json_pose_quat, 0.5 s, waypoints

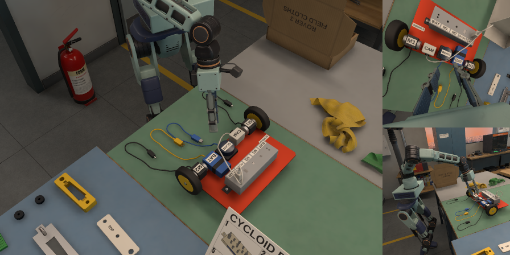R 617 -107 159, 33 -6 -94, 80 -51 31, 43. Base. Camera 1275 -473 1029, -59 26 -77, 43 90 -2
{"arm": {"position": [0.617, -0.107, 0.159], "rotation": [0.108, 0.858, 0.485, 0.131], "gripper": 0.043}, "base": [0.000, 0.000, 0.000]}

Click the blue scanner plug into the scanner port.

{"arm": {"position": [0.575, -0.122, 0.117], "rotation": [0.014, 0.899, 0.363, 0.243]}}
